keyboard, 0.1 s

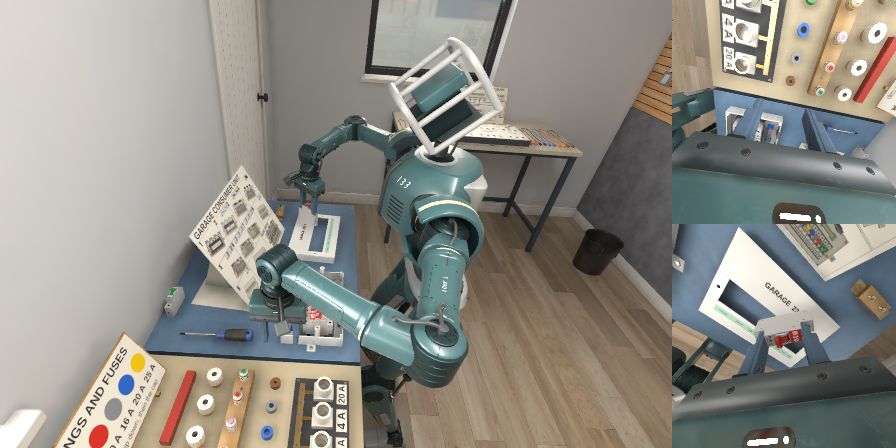R -55 709 1095, 0 100 1, -75 0 66, 44. L -78 652 486, 0 100 0, -100 0 3, 54. Base. Camera 847, 4 58 81, 100 -6 0

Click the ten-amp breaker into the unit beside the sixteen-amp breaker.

R> x10 B -1 0 0.2
